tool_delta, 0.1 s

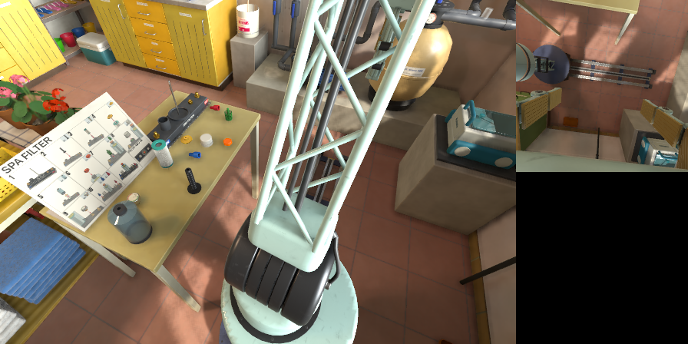R 359 381 728, 0 100 0, 40 0 92, 176. Base. Camera 1623, 0 78 62, 100 0 0

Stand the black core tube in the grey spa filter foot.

R505496500500500501500 B500500500
